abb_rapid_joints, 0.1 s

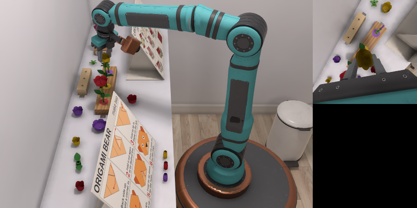R joints 17 -2 100 -3 73 -159, 641 -193 202, 14 -10 -99, -60 -80 0, 41. Base. Camera 297 1019 1048, 7 -74 -67, -100 -10 0
MoveAbsJ [17.2,-2.1,100.1,-3.5,72.7,-159.2], vmax, fine, tool0;
g_MoveTo 40.9;
Set_base [0.0,0.0,0.0];

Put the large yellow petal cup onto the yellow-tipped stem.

MoveAbsJ [16.5,-1.7,101.0,-3.6,71.3,-158.5], vmax, fine, tool0;
g_MoveTo 39.3;
Set_base [0.0,0.1,0.0];
